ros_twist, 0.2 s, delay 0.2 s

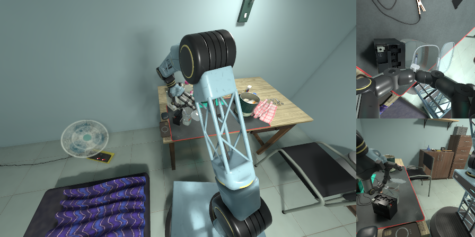R 666 193 901, -19 -43 -88, -37 -80 47, 0, tips 0 -13 157, 30 108 169, 0 8 160, -30 108 169. Base. Head 2 48. Camera 19 206 1495, 67 2 -74, 3 -100 0

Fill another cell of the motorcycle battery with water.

twist: {linear: {x: 0.004, y: 0.014, z: 0.025}, angular: {x: 0.00, y: 0.00, z: 0.00}}
gripper: {position: 0.000}
thumb: {thumb_x: 0.000, thumb_y: 0.000, thumb_z: 0.000}
index: {index_x: 0.000, index_y: 0.000, index_z: 0.000}
middle: {middle_x: 0.000, middle_y: 0.000, middle_z: 0.000}
ring: {ring_x: 0.000, ring_y: 0.000, ring_z: 0.000}
cmd_vel: {linear: {x: 0.000, y: 0.000}, angular: {z: 0.00}}
head: {pan: 0.00, tilt: 0.00}
